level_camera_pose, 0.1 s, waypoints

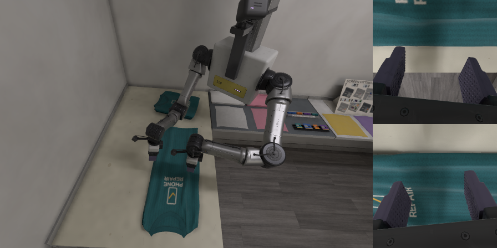R -137 797 525, -14 99 -7, -12 5 99, 70. L 82 786 461, 0 100 0, 22 0 98, 70. Base. Camera 935, 5 72 69, 100 -7 0
R466699381486599493488505599070 L520696365500600500522500598070 B500500500

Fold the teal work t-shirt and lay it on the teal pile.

R468706385498600499503501600070 L520696365500600500521500598070
